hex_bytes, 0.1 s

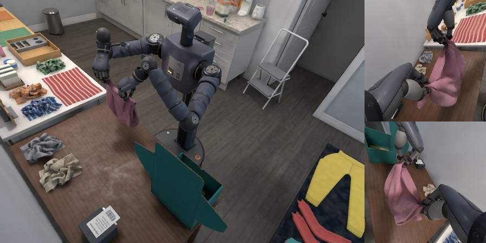R -325 708 967, 4 100 0, -8 0 -100, 0, tips 14 40 125, 21 53 126, 4 53 126, -12 47 121, -28 49 110. L -195 708 848, -1 100 6, 99 0 16, 0, tips 14 -38 124, 22 -53 126, 1 -51 125, -13 -47 122, -27 -49 109. Base. Camera 1057, 8 71 70, 99 -11 0

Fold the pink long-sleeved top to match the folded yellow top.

82E7C0890800800800FFF80080080080080080080080080080080080080080080082D84288F800800800FFF800800800800800800800800800800800800800800800800800800
